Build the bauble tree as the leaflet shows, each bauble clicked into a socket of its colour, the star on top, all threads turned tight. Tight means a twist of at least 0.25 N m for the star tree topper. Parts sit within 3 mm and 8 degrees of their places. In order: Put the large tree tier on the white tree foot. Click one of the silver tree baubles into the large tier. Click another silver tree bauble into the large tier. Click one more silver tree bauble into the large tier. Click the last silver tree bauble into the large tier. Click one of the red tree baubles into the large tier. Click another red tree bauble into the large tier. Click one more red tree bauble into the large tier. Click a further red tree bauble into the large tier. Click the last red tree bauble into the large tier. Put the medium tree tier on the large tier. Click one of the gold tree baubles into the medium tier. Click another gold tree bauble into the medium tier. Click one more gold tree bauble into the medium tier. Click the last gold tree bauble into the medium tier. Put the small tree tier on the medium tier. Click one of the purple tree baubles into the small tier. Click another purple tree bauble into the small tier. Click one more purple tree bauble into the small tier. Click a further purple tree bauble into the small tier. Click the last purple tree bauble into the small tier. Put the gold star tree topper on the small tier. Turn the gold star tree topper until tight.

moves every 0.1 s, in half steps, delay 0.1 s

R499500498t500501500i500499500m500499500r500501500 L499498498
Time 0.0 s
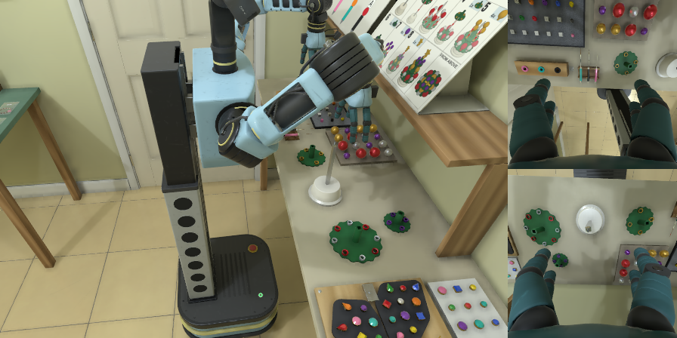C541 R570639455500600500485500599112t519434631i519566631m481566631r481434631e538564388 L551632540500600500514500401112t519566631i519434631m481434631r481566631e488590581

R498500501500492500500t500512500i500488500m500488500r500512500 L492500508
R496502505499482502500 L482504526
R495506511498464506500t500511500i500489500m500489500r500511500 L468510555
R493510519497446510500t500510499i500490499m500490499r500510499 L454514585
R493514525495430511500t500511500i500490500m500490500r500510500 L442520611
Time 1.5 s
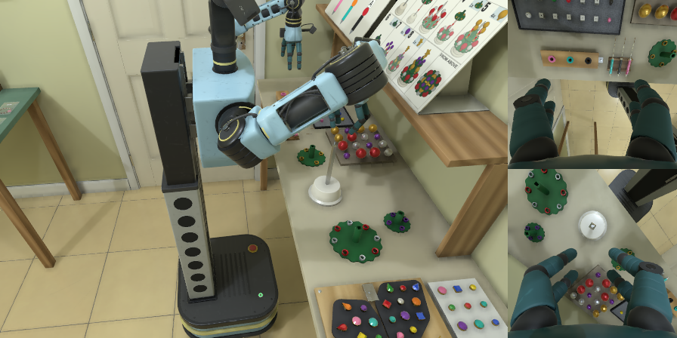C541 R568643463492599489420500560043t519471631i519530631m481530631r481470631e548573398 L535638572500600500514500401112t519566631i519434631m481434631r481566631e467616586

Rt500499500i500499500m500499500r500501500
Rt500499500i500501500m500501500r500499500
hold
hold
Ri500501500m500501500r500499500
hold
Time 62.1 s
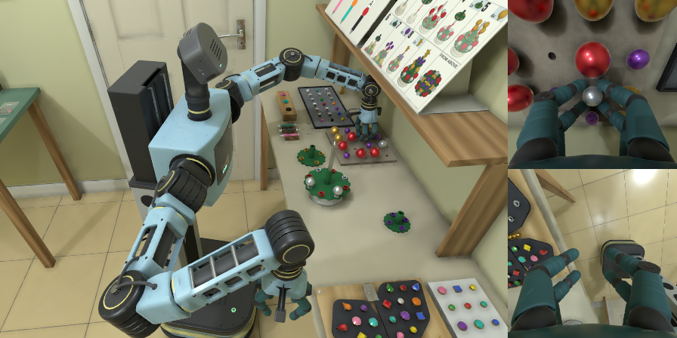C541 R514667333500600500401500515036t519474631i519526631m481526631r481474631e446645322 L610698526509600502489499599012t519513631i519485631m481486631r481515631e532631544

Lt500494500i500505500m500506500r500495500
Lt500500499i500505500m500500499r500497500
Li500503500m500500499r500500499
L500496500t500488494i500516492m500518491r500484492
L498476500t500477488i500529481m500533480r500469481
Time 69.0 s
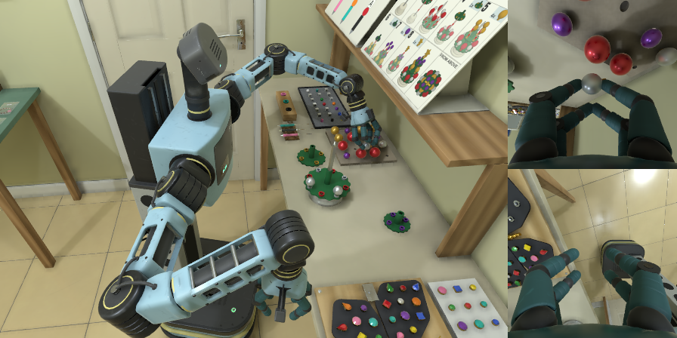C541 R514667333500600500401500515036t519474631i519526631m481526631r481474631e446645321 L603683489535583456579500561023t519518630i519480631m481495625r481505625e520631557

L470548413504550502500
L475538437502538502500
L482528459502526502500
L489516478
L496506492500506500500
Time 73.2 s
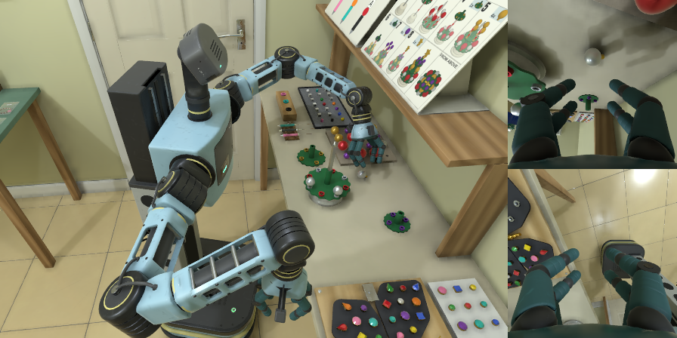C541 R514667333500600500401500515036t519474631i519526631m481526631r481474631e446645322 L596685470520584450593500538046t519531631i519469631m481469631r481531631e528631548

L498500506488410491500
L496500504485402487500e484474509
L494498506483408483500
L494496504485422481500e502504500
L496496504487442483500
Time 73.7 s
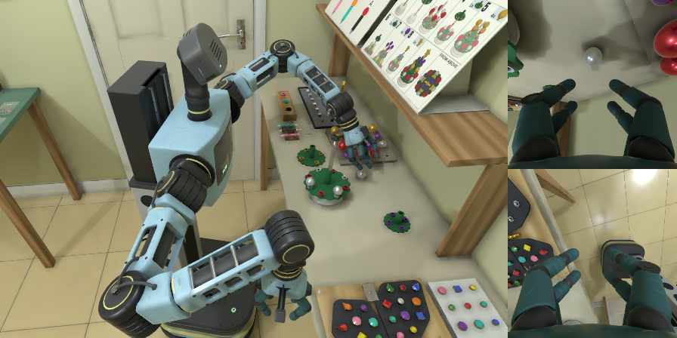C541 R514667333500600500401500515036t519474631i519526631m481526631r481474631e446645321 L597686472553578467554499584046t519531631i519469631m481469631r481531631e525626551

L498494504491460486500
L500496504494476490500e506514498
hold
hold
hold
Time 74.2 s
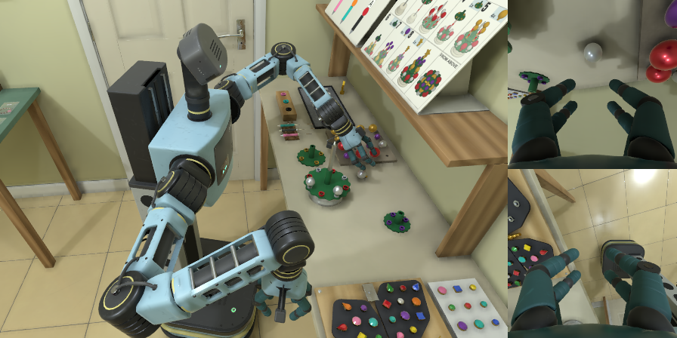C541 R514667333500600500401500515036t519474631i519526631m481526631r481474631e446645322 L597685472566572477533500594046t519531631i519469631m481469631r481531631e525628551

hold
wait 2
L498526502
L498552502e510534500
L496568502502502500500e512546499
L496566504e510548500
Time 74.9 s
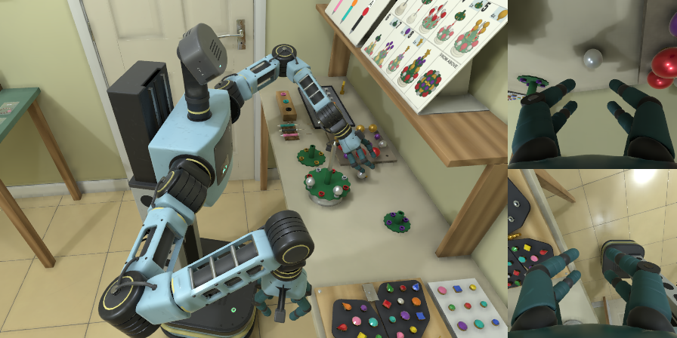C541 R514667333500600500401500515036t519474631i519526631m481526631r481474631e446645322 L597690472566572477533500594046t519531631i519469631m481469631r481531631e526630551

L496552502e506542502
L498536502500500500500
L498520502
hold
hold
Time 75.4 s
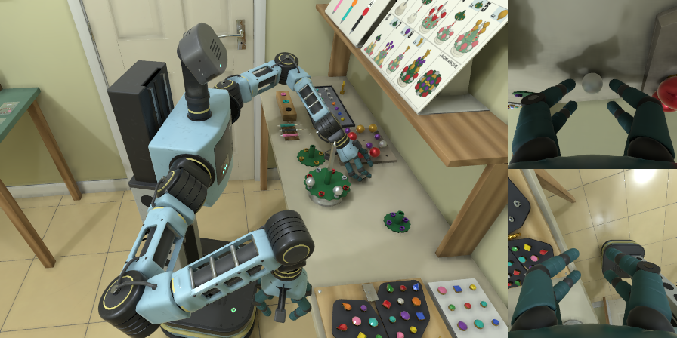C541 R514667333500600500401500515036t519474631i519526631m481526631r481474631e446645322 L597698472565572477534499594046t519531631i519469631m481469631r481531631e527638551

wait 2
L498500500t500488500i500512500m500512500r500488500
L498502500
Lt500488500i500513500m500512500r500488500
L500496502t500497499i500506499m500505499r500495499
L500478502t500487495i500521492m500519493r500481493
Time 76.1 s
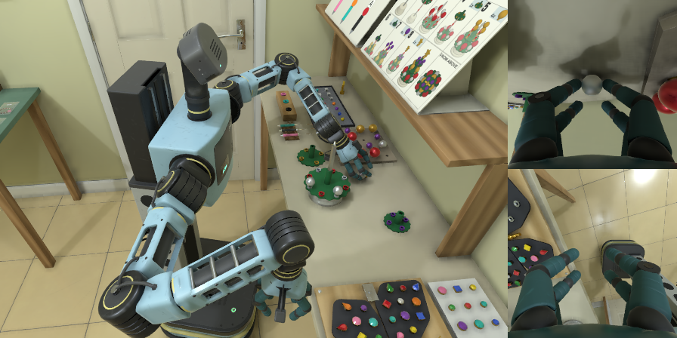C541 R514667333500600500401500515036t519474631i519526631m481526631r481474631e446645322 L597699472565572477534499594026t519521631i519478632m481479631r481521631e527638551

L496458502500500504500t500477489i500535481m500532482r500468482
L472442501501498524500t500472485i500541474m500536476r500464476
L444434500500494550500t500473486m500524483r500476483
L412432498497488578500t500472486i500542473m500524484r500476484
L390434493494482598500
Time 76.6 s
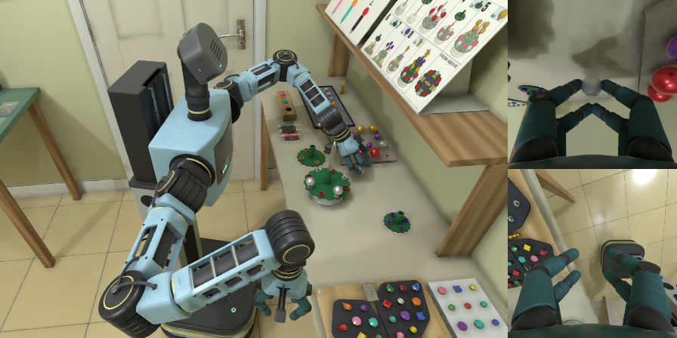C541 R514667333500600500401500515036t519474631i519526631m481526631r481474631e446645322 L594692473558578478532502595022t519518630i519480631m481495625r481505625e526634552

L375436487489476609500
L373438481483472611500e515476473
L385446477480470601500
L403456478482472587500
L429468483485476565500
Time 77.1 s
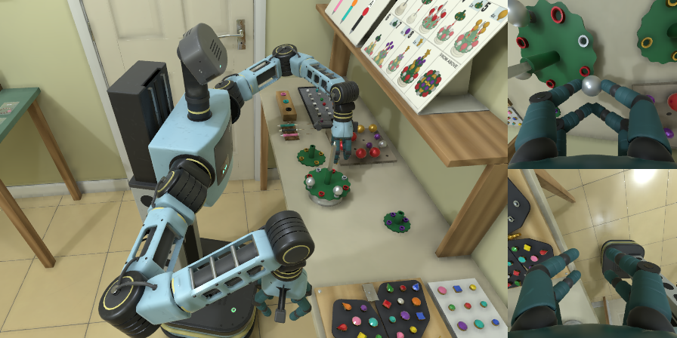C541 R514667333500600500401500515036t519474631i519526631m481526631r481474631e446645322 L570680470500597475506525597022t519518630i519480631m481495626r481505626e528628548

L451478488488484545500
L474488493493490526500
hold
hold
hold
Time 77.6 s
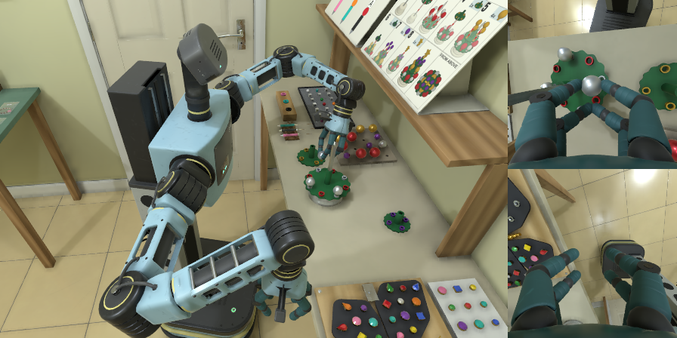C541 R514667333500600500401500515036t519474631i519526631m481526631r481474631e446645321 L560676468474591467487531594022t519518630i519480631m481495626r481505626e529629547

hold
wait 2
L494518502492500496500
L492538502486500493500
L490548504484500491500
L492546504486500491500
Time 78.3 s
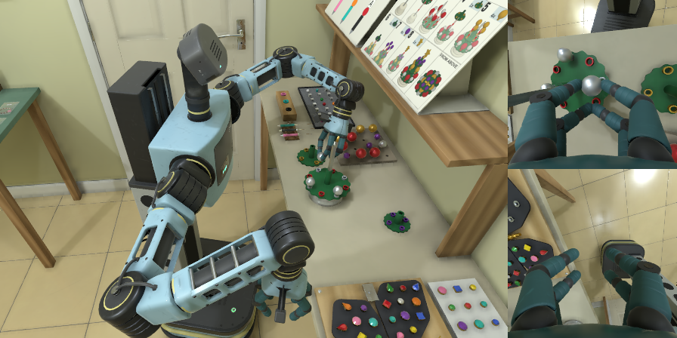C541 R514667332500600500401500515036t519474631i519526631m481526631r481474631e446645321 L559678467474590464487534593022t519518630i519480631m481495626r481505626e528631549

L496538502
L496530502
L498522502
L498516502
hold
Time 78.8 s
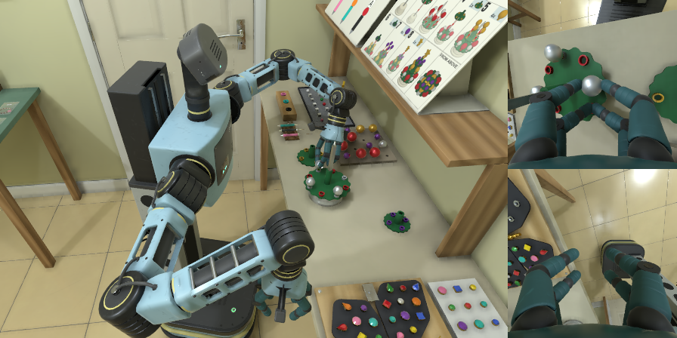C541 R514667333500600500401500515036t519474631i519526631m481526631r481474631e446645321 L559686468478588458488540591022t519518630i519480631m481495626r481505626e526635552

hold
hold
L498502500
hold
Lt500473487i500543472m500524483
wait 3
L500502502
L500508500
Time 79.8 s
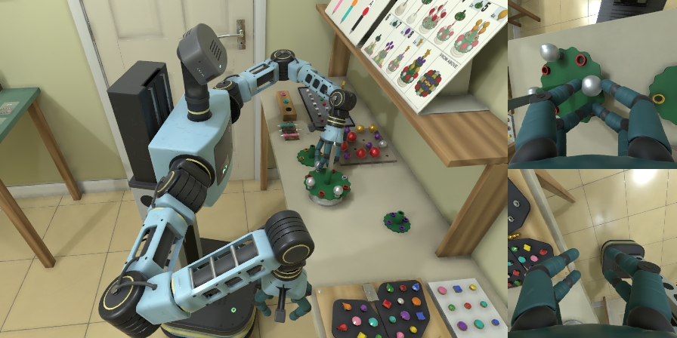C541 R514667333500600500401500515036t519474631i519526631m481526631r481474631e446645321 L559687468478588458488540591022t519518630i519480631m481495626r481505626e526635552

L500512500
L498518498
L498520498
L498520498
hold
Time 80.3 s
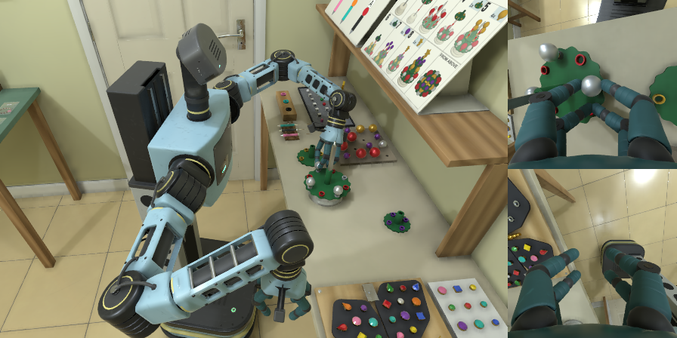C541 R513667333500600500401500515036t519474631i519526631m481526631r481474631e446645321 L559687468477588458488540591022t519517629i519479631m481495626r481505626e526635552

L498508498500500498500
L500498500
L500492500
L500488500
L500488500i500543473
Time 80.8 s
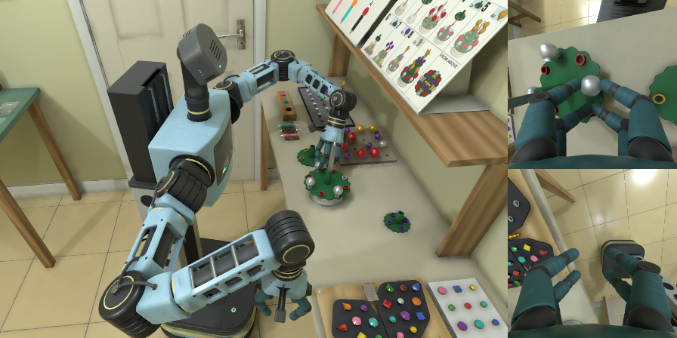C541 R514667333500600500401500515036t519474631i519526631m481526631r481474631e446645321 L559687468477588458488540591022t519517629i519479631m481495626r481505626e526636552

L498490500
hold
hold
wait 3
L498500502t500486495i500524490m500513493r500487493
L498502502t500501500i500501500m500501500r500501500
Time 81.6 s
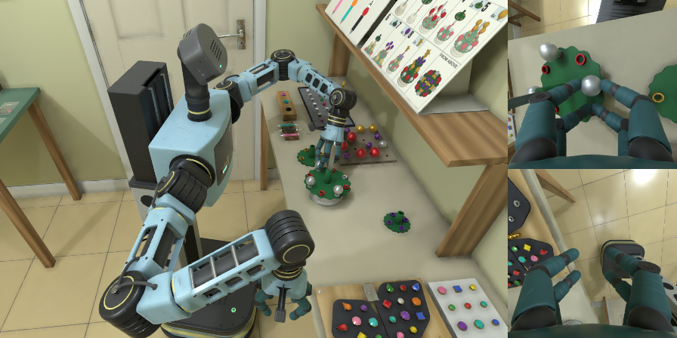C541 R514667333500600500401500515036t519474631i519526631m481526631r481474631e446645321 L559686468478588458488540591022t519517629i519479631m481495626r481505626e526635552

L498506500t500502500i500498500m500498500r500502500
L498506500t500504500i500496500m500496500r500504500
Lt500506501i500494500m500488502r500511502
L498500502t500508501i500495499m500485503r500514503
L498482510t499506501i500498500m500485504r500514504
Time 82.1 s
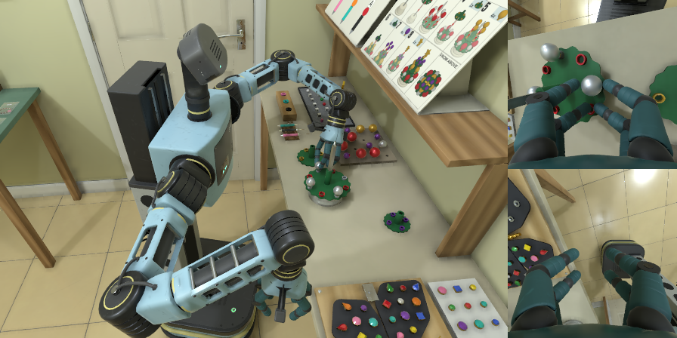C541 R514667333500600500401500515036t519474631i519526631m481526631r481474631e446645321 L559687468478588458488540591033t519523630i519474632m481488627r481512627e526635553

L501466520500500498500t499502501m500489503r500511503
L528460535505498488500i500501500m500493502
L560468549511498474500r500504501
L597484560518496457500e494480502
L619498565522494447500
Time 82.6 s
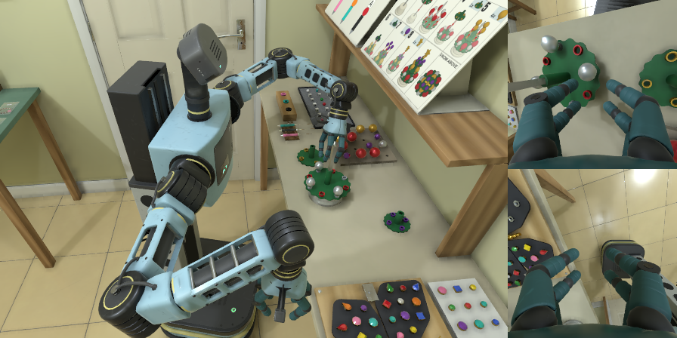C541 R514667333500600500401500515036t519474631i519526631m481526631r481474631e446645321 L564681473486591461491538592037t518527631i519473631m481475631r481525631e524634554

L633506568523492439500r500501500
L637508570525490435500
L639508572525486435500m500499500
L637506574527484437500
L635506578528482443500
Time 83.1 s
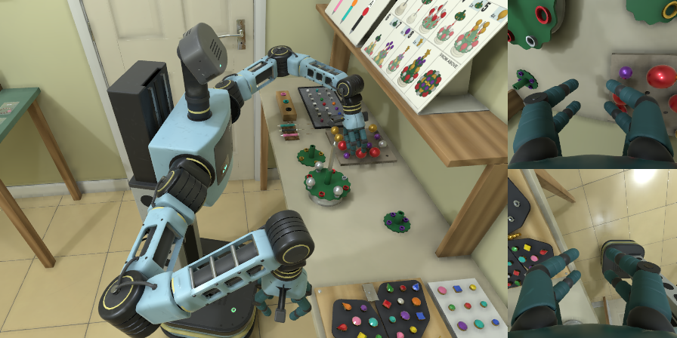C541 R514667333500600500401500515036t519474631i519526631m481526631r481474631e446645322 L592683487525594476498525597037t518527631i519473631m481474631r481526631e523632554

L634508582528482453500e517498481
L628514591527482473500e531496465
L618520597526484495500
L592526592523488517500
L563530579517494531500
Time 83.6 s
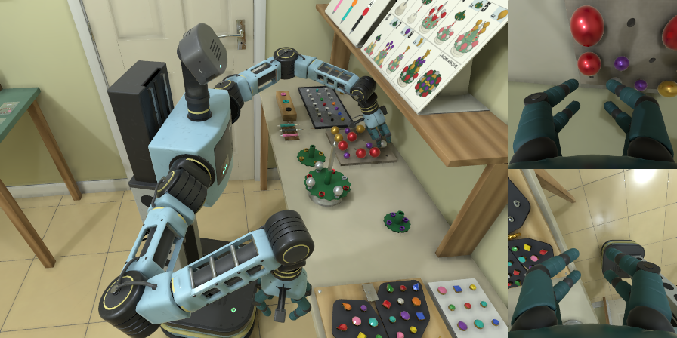C541 R514667333500600500401500515036t519474631i519526631m481526631r481474631e446645321 L619685505546589496491509599037t518527631i519473631m481474631r481526631e528632549

L534526557511500534500
L516518535505502528500
L503510518503502518500
hold
hold
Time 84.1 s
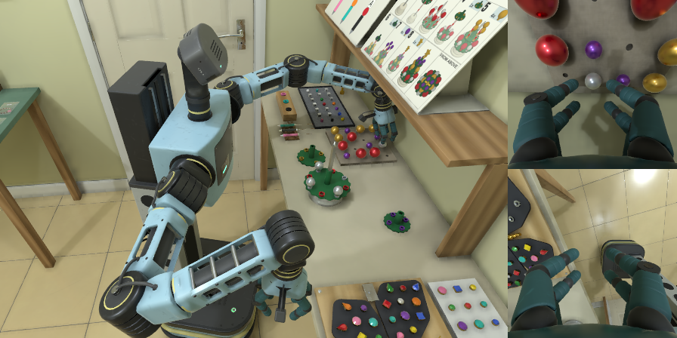C541 R514667333500600500401500515036t519474631i519526631m481526631r481474631e446646321 L625690514528596502490501599037t518527631i519473631m481474631r481526631e536634537

hold
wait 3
L500516500t500495500i500505500m500504500r500496500
L500530500
L500540500i500505500m500504500r500496500
L498538502t500497499i500505499m500504499r500496499
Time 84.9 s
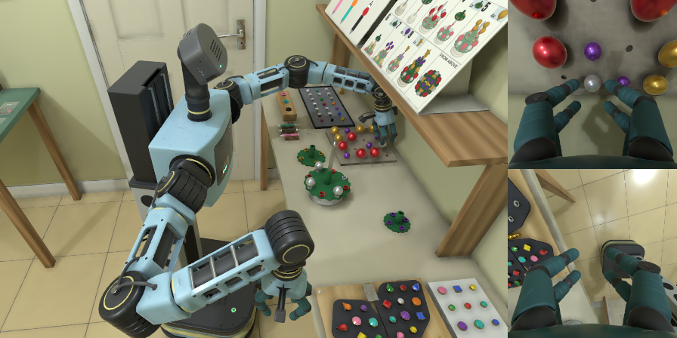C541 R514667333500600500401500515036t519474631i519526631m481526631r481474631e446645321 L625692514527596503490500599031t518523631i519476631m481476631r481524631e537635536

L498530502t500489497i500516495m500515496r500485496
L498522502t500496499i500505499m500504499r500496499
Lt500492498i500512496m500512497r500488497
Lt500506501i500493502m500494502r500506502
Lt500506501
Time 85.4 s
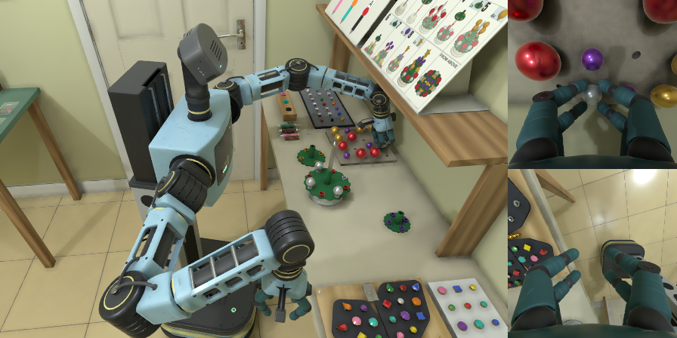C541 R514667333500600500401500515036t519474631i519526631m481526631r481474631e446645321 L625698514527596503490500599013t518515629i519487629m481485629r481515629e537637536

Lt500507502i500491503
hold
Lr500502501
Lt500495500i500505500m500504500r500496500
L498500500i500505500r500496500
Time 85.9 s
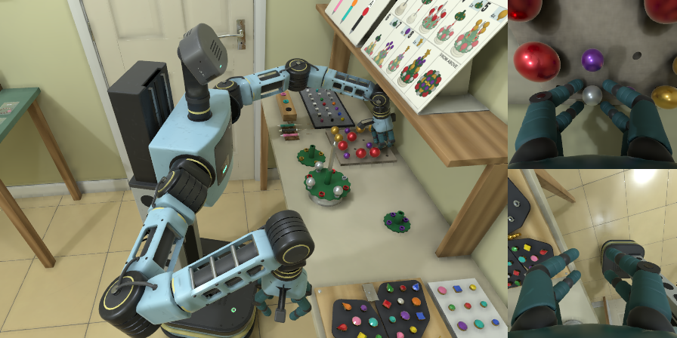C541 R514667333500600500401500515036t519474631i519526631m481526631r481474631e446645321 L625698514527596503490500599026t518521631i519480631m481480631r481520631e537637536

Lt500495500i500505500r500495500
Lt500495500i500505500m500504500r500496500
Lt500495500i500505500m500504500r500496500
Lt500495500i500505500r500496500
Lt500495500i500505500m500504500r500496500
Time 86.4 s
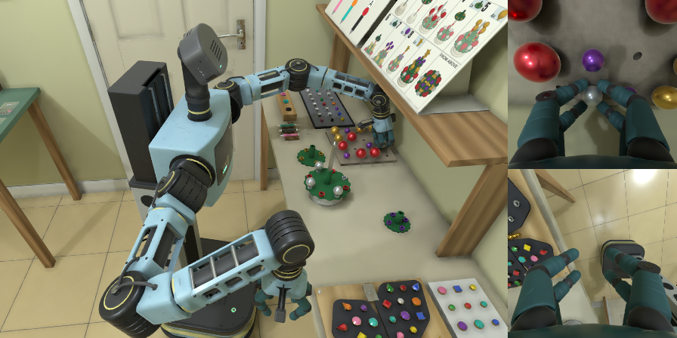C541 R514667333500600500401500515036t519474631i519526631m481526631r481474631e446645321 L625698514527596503490500599010t518513631i519487631m481486631r481514631e537637536

Lt500495500i500505500m500504500r500496500
Lt500499500i500501500m500501500r500499500
Lt500490495i500516492m500515493r500484493
L498488502t500481488i500530480m500530482r500470481
L498470502t500474483i500538470m500538472r500461471
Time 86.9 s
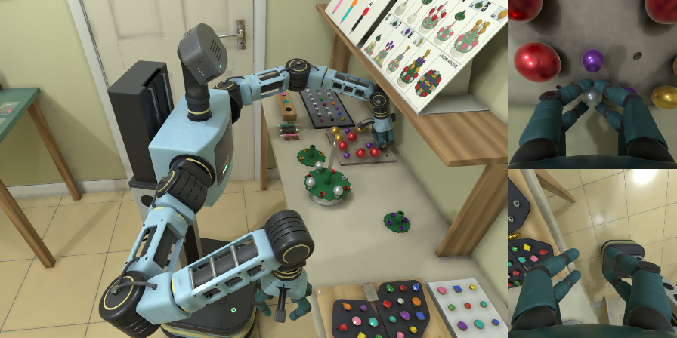C541 R514667333500600500401500515036t519474631i519526631m481526631r481474631e446645321 L625698514527596503490500599000t518507630i519493630m481489630r481510631e537637536

L493448488501506488500i500535472m500536473
L486434465503516470500t499478486i500534473m500531477r500467475
L473430433502530456500
L454436404498542450500
L431448389496548460500e454484558
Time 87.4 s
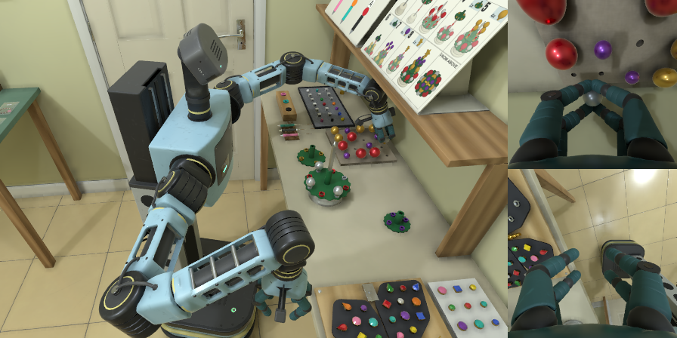C541 R514667333500600500401500515036t519474631i519526631m481526631r481474631e446646321 L623688508542591501499499600000t519505628i519494629m481495628r481506629e533633542

L415462382495552478500e466486540
L403472386498552498500e481484519
L395480390503554512500
L391480395507556522500
L387480397511558526500
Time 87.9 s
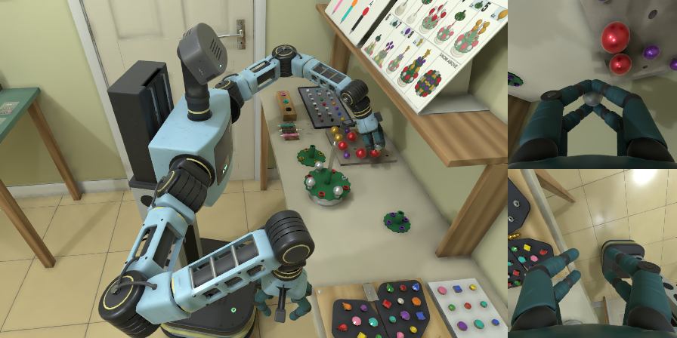C541 R514667333500600500401500515036t519474631i519526631m481526631r481474631e446645321 L606680485549586483534499594000t519505628i519494629m481495628r481506629e527630550

L387478397513564525500
L388476399515568525500
L394476404515568523500
L406478418515562519500
L425482435511550514500e518480461
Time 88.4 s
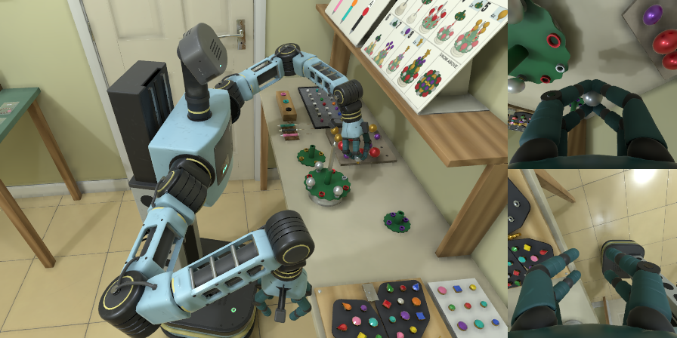C541 R514667333500600500401500515036t519474631i519526631m481526631r481474631e446645321 L584676465525594477570499571000t519505628i519494629m481495628r481506629e530626545

L444488456508538510500
L465492473504524506500
L481494487502514504500
hold
hold
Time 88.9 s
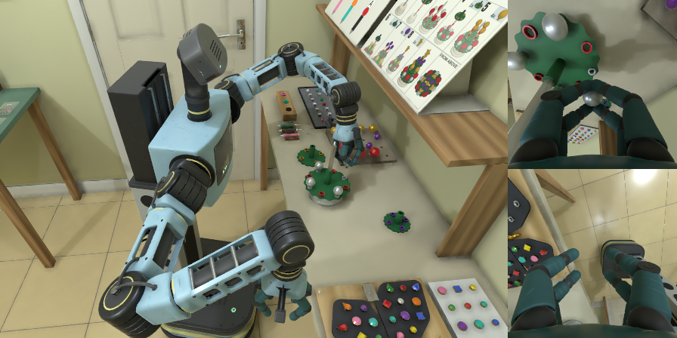C541 R514667333500600500401500515036t519474631i519526631m481526631r481474631e446645322 L575674457515596477584499554000t519505628i519494629m481495628r481506629e533623539

hold
L498500502
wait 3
L498520502500500498500
L496540502502500494500
L496552502
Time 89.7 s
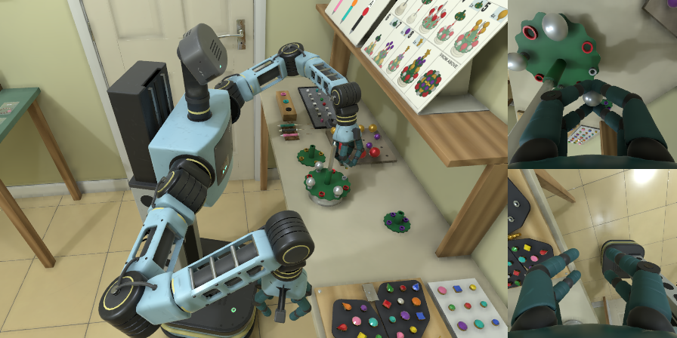C541 R514667333500600500401500515036t519474631i519526631m481526631r481474631e446645322 L575676457515596477584499554000t519505628i519494629m481495628r481506629e533624539

L498548502502500494500
L498540502
L498530502
L498522502
L496516502
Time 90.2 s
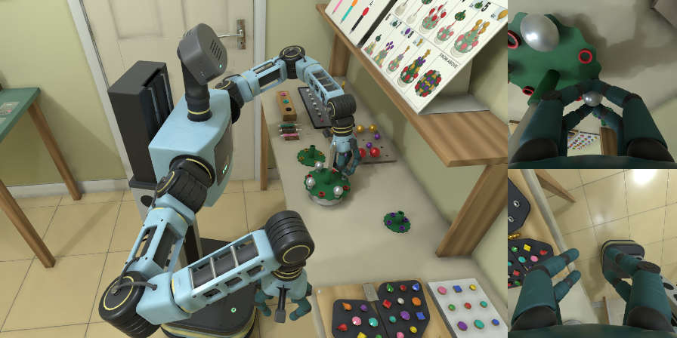C541 R514667333500600500401500515036t519474631i519526631m481526631r481474631e446645322 L575684457518596478584496554000t519505628i519494629m481495628r481506629e533627539

L498510502
hold
hold
hold
hold
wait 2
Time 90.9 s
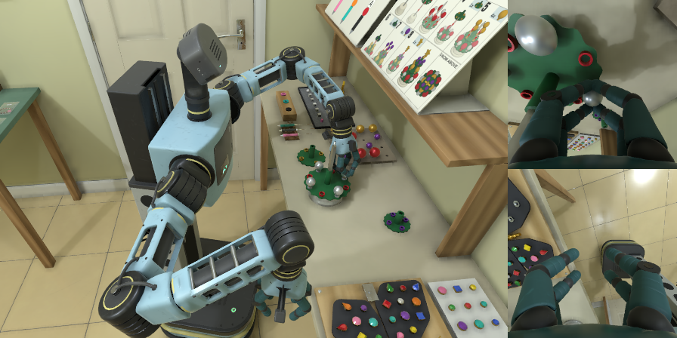C541 R514667333500600500401500515036t519474631i519526631m481526631r481474631e446645321 L574686457518596478584496554000t520505628i519494629m481495628r481506629e534627539

L500502500
L500502498
L500508498
L500512498
L500518498
L500522498
hold
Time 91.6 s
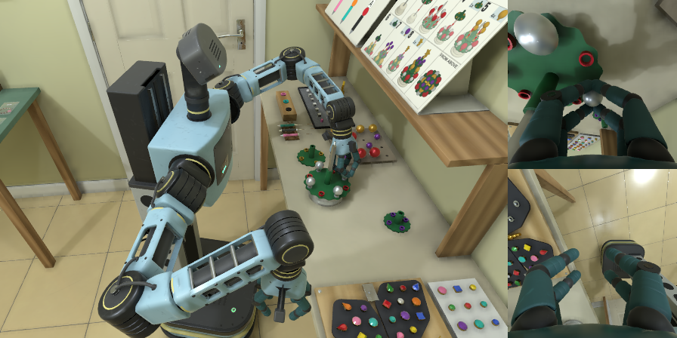C541 R513667333500600500401500515036t519474631i519526631m481526631r481474631e446645321 L575686456519596477584496554000t520505628i519495629m481495627r481506629e534628539

L500518500
L500510500
L498500502
L498494502
L498490502
L498488502
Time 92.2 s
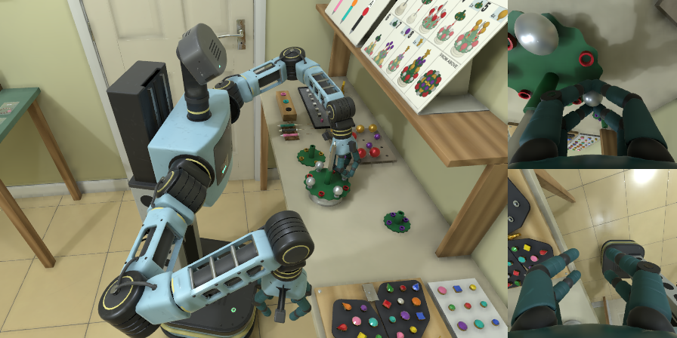C541 R514667333500600500401500515036t519474631i519526631m481526631r481474631e446645321 L575686456518596478584496554000t520505628i519495629m481495627r481506629e534628539

hold
hold
L498494500
hold
hold
hold
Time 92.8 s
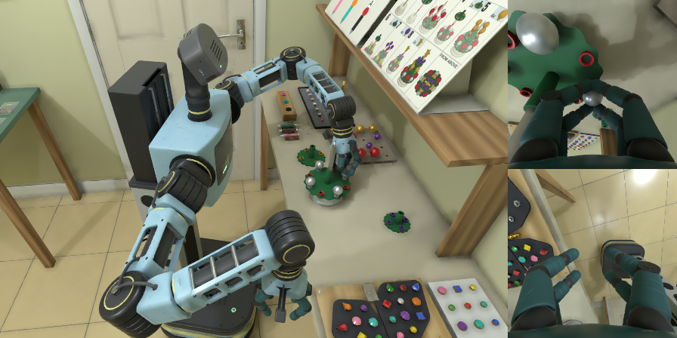C541 R514667333500600500401500515036t519474631i519526631m481526631r481474631e446645322 L575685456518596478584496554000t520505628i519494629m481495628r481506629e534627539

L498500500
L498504500
hold
L498504502
hold
L498502502
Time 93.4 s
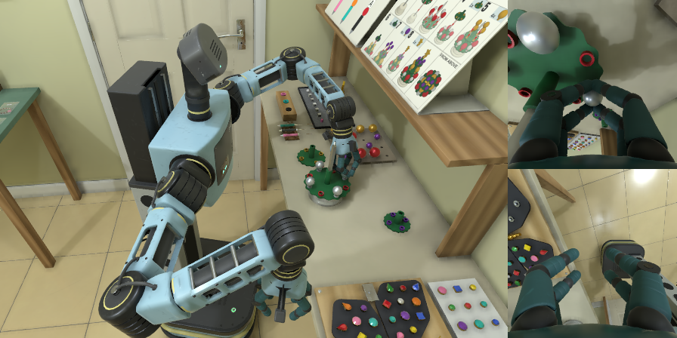C541 R514667333500600500401500515036t519474631i519526631m481526631r481474631e446645321 L575686456518596478584496554000t520505628i519495629m481495628r481506629e534628539

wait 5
L498502502
hold
hold
Lt499510503i500501498
Lt499512503i500493499
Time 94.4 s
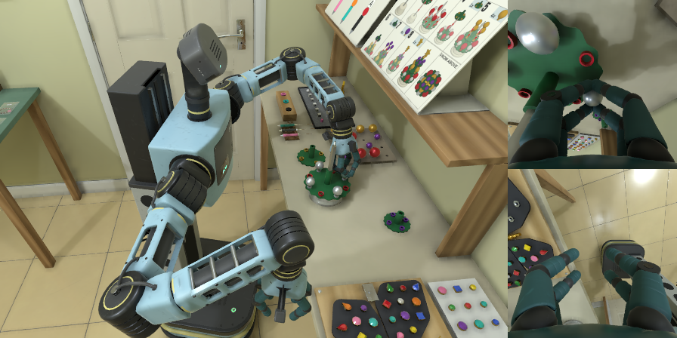C541 R514667333500600500401500515036t519474631i519526631m481526631r481474631e446645322 L575686456518596477584496554000t520505628i519494629m481495627r481506629e534628539

Lt498518504
Lt497522504i500493499
L498500502t498516502i500491500
Lt500500499i500488502
Lt501491498i500486503
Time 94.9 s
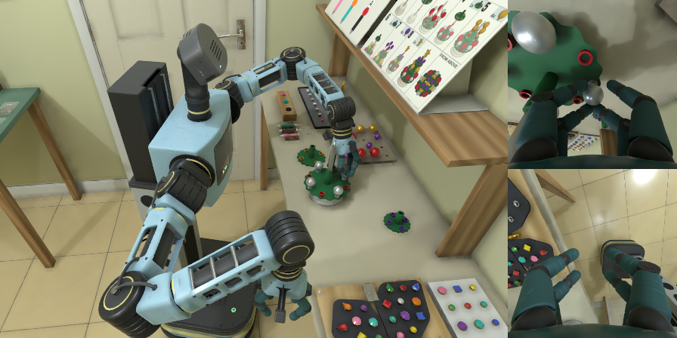C541 R514667333500600500401500515036t519474631i519526631m481526631r481474631e446645322 L575686456518596478584496554028t517529633i519485628m481496627r481506628e534628539

Lt501489498i500492503
Li500498502
Lt501497500i500507502
hold
Lt501497500i500507501
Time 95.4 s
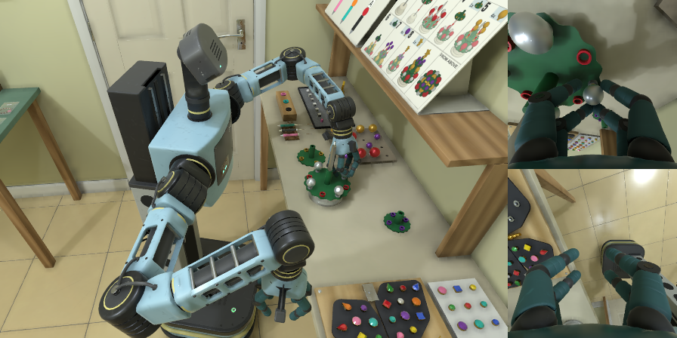C541 R514667333500600500401500515036t519474631i519526631m481526631r481474631e446645322 L575686456518596478584496553024t518518631i519478631m481496627r481505628e534628539

Lt501496500
Lt500495500
Lt499499500i500499499m500491503r500505501
L498500502m500486504r500513503
Lt499501499
hold
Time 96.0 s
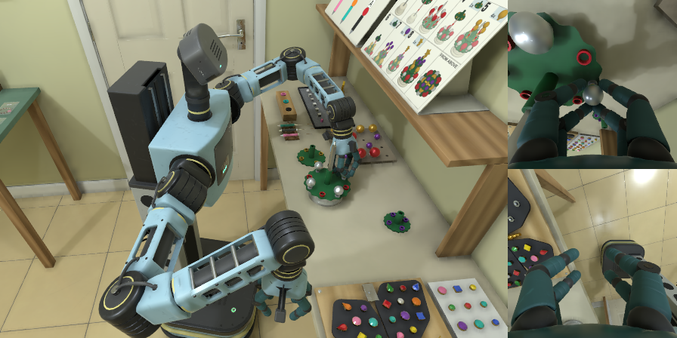C541 R514667333500600500401500515036t519474631i519526631m481526631r481474631e446645322 L575686456518596478584496554016t519516632i519484632m481494628r481507629e534628539

hold
Lr500501500
L498488500
L496466500m500501500
L509452518498488498500
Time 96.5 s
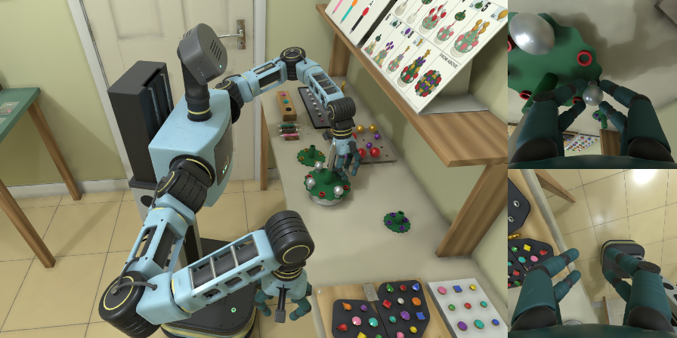C541 R514667333500600500401500515036t519474631i519526631m481526631r481474631e446645322 L575686457518596478584496554018t518517631i519483631m481482631r481518631e534628539

L532450547494466496500r500499500e479482525
L558470586492444496500
L573498617494428498500
L580524637496422502500
L578540645498420504500
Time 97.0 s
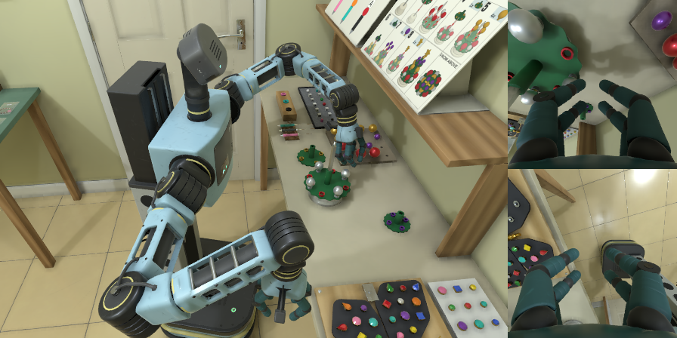C541 R514667332500600500401500515036t519474631i519526631m481526631r481474631e446645322 L582679467525595480569497572018t518517631i519483631m481483631r481517631e530626544

L572544639500424506500
L561540623500434506500e489514518
L546532598502448506500
L533522571502462504500
L520514545502476502500
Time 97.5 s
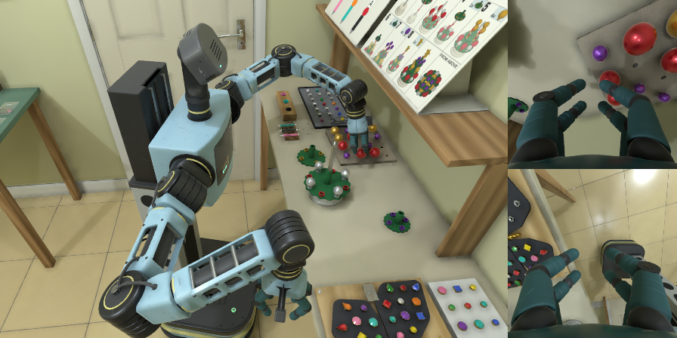C541 R514667333500600500401500515036t519474631i519526631m481526631r481474631e446645321 L596687493528596492526501596018t518517631i519483631m481484631r481517631e526630551

hold
hold
L500500502500498500500
hold
L498498500
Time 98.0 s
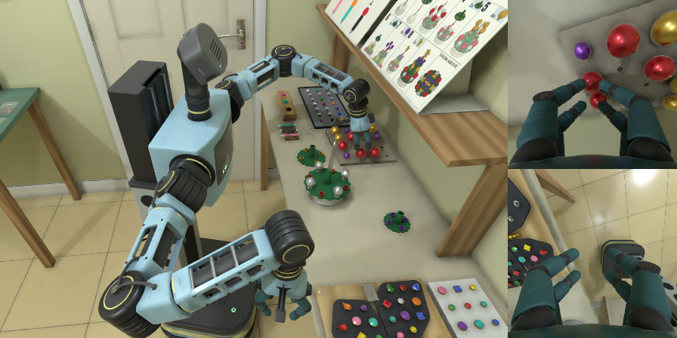C541 R514667333500600500401500515036t519474631i519526631m481526631r481474631e446645321 L599689498527596495516500599018t518517631i519483631m481484631r481517631e526631551

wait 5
L500498500
hold
hold
hold
L498514502t501506500i500494500m500493500r500506500
L498528502t501510500i500490500m500490500r500510500
L496538502
